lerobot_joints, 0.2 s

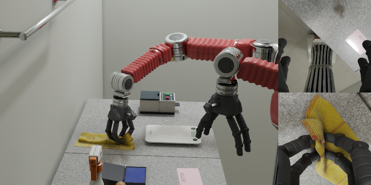R joints 91 73 -103 82 92 -72 9, 491 -557 884, 4 1 -100, 100 -1 4, 4, tips 18 -16 144, 18 4 142, -18 6 142, -18 -13 143. L joints 99 6 -80 70 -88 102 -25, 549 -26 1089, 0 0 -100, 0 -100 0, 126, tips 18 74 147, 18 -74 147, -18 -74 147, -18 74 147. Torso joints 450. Camera 1556 706 1656, -64 -69 -33, -74 67 2
{"right_j1.pos": 90.9, "right_j2.pos": 73.4, "right_j3.pos": -103.4, "right_j4.pos": 81.6, "right_j5.pos": 91.7, "right_j6.pos": -72.1, "right_j7.pos": 8.9, "right_grip.pos": 3, "right_thumb_x.pos": 18.4, "right_thumb_y.pos": -16.1, "right_thumb_z.pos": 143.8, "right_index_x.pos": 18.4, "right_index_y.pos": 4.2, "right_index_z.pos": 141.8, "right_middle_x.pos": -18.4, "right_middle_y.pos": 5.8, "right_middle_z.pos": 142.3, "right_ring_x.pos": -18.4, "right_ring_y.pos": -12.8, "right_ring_z.pos": 142.9, "left_j1.pos": 98.6, "left_j2.pos": 6.2, "left_j3.pos": -80.1, "left_j4.pos": 70.5, "left_j5.pos": -88.0, "left_j6.pos": 101.8, "left_j7.pos": -24.9, "left_grip.pos": 100, "left_thumb_x.pos": 18.4, "left_thumb_y.pos": 74.0, "left_thumb_z.pos": 146.6, "left_index_x.pos": 18.4, "left_index_y.pos": -74.1, "left_index_z.pos": 146.5, "left_middle_x.pos": -18.4, "left_middle_y.pos": -74.1, "left_middle_z.pos": 146.5, "left_ring_x.pos": -18.4, "left_ring_y.pos": 74.1, "left_ring_z.pos": 146.5, "t1.pos": 450.2}

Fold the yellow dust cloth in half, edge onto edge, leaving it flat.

{"right_j1.pos": 90.8, "right_j2.pos": 73.2, "right_j3.pos": -103.3, "right_j4.pos": 81.4, "right_j5.pos": 91.7, "right_j6.pos": -72.1, "right_j7.pos": 8.8, "right_grip.pos": 8, "right_thumb_x.pos": 18.4, "right_thumb_y.pos": -18.2, "right_thumb_z.pos": 145.2, "right_index_x.pos": 18.4, "right_index_y.pos": 7.2, "right_index_z.pos": 144.8, "right_middle_x.pos": -18.4, "right_middle_y.pos": 9.2, "right_middle_z.pos": 144.9, "right_ring_x.pos": -18.4, "right_ring_y.pos": -16.3, "right_ring_z.pos": 145.3, "left_j1.pos": 98.6, "left_j2.pos": 6.1, "left_j3.pos": -80.1, "left_j4.pos": 70.4, "left_j5.pos": -88.0, "left_j6.pos": 101.8, "left_j7.pos": -25.0, "left_grip.pos": 100, "left_thumb_x.pos": 18.4, "left_thumb_y.pos": 74.0, "left_thumb_z.pos": 146.6, "left_index_x.pos": 18.4, "left_index_y.pos": -74.1, "left_index_z.pos": 146.5, "left_middle_x.pos": -18.4, "left_middle_y.pos": -74.1, "left_middle_z.pos": 146.5, "left_ring_x.pos": -18.4, "left_ring_y.pos": 74.1, "left_ring_z.pos": 146.5, "t1.pos": 450.2}
